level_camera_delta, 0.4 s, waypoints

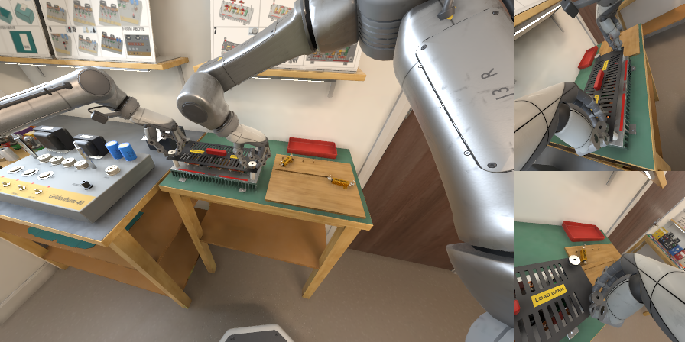R -15 323 408, 0 100 0, 95 0 32, 18, tips 16 35 133, 25 69 135, 7 68 134, -11 46 60. L -284 322 471, 0 100 -1, -93 -1 -37, 18, tips 16 -35 134, 25 -69 135, 6 -69 135, -11 -46 60. Base. Head -5 41. Camera 421, 0 65 76, 100 0 0

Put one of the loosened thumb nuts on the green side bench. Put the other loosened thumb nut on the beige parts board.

R500500500500453500485t500512496i499490497m500494498r500501500 L501501499501416500485t501486495i499508498m500506498r500500500 B500500500
